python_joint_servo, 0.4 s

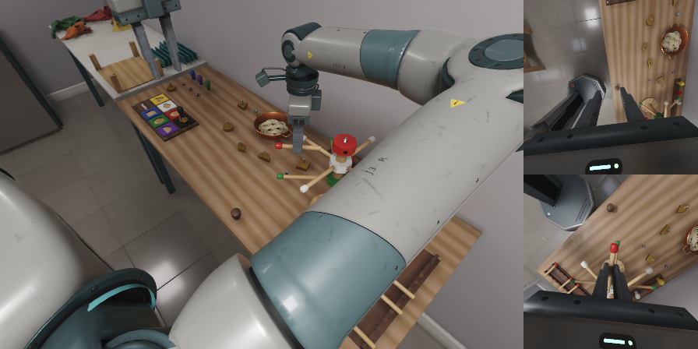R joints 108 25 -108 97 -74 79 135, 611 -100 314, -1 -1 -100, 92 39 -1, 11. L joints 128 42 -103 108 120 -93 136, 521 213 497, 0 0 -100, 95 -31 0, 44. Torso joints 763. Base. Camera 113 -325 803, 56 39 -74, 52 -85 -5
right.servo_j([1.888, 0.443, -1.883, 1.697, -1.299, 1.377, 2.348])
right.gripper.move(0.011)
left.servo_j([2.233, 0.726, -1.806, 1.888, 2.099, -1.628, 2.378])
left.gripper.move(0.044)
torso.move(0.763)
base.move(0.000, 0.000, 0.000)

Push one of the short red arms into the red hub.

right.servo_j([1.860, 0.446, -1.882, 1.610, -1.314, 1.383, 2.204])
right.gripper.move(0.000)
left.servo_j([2.234, 0.728, -1.806, 1.890, 2.099, -1.627, 2.378])
